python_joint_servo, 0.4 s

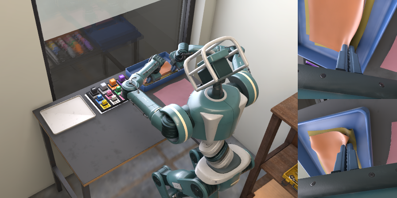R joints 85 42 -89 91 -108 75 -40, 571 -206 36, 33 2 -94, -94 -3 -33, 2. L joints 88 7 -93 74 70 -79 -18, 566 -17 37, 34 2 -94, -94 -3 -34, 2. Torso joints 253. Base. Camera -753 961 1493, 57 -43 -70, -57 -82 3
right.servo_j([1.478, 0.740, -1.549, 1.596, -1.890, 1.302, -0.703])
right.gripper.move(0.002)
left.servo_j([1.529, 0.123, -1.627, 1.290, 1.216, -1.386, -0.323])
left.gripper.move(0.002)
torso.move(0.253)
base.move(0.000, 0.000, 0.000)

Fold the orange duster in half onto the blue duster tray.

right.servo_j([1.484, 0.725, -1.542, 1.556, -1.826, 1.346, -0.741])
right.gripper.move(0.000)
left.servo_j([1.525, 0.109, -1.605, 1.246, 1.272, -1.418, -0.368])
left.gripper.move(0.000)
